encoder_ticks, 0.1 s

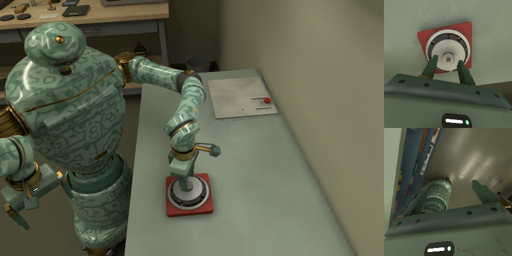R joints 129 62 -90 122 -115 126 -162, 434 -269 130, 0 0 -100, 0 -100 0, 110. L joints 111 12 -82 68 133 -124 123, 618 64 82, 2 0 -100, 41 -91 1, 47. Torso joints 183. Base. Camera 992 -273 748, -53 52 -67, 73 68 -4
3510,2757,1024,3441,742,3482,199,110,3307,2190,1120,2817,3560,635,3449,47,183,0,0,2048

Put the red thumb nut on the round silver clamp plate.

3510,2756,1024,3441,742,3482,200,110,3347,2243,1109,2863,3601,609,3471,47,183,0,0,2048
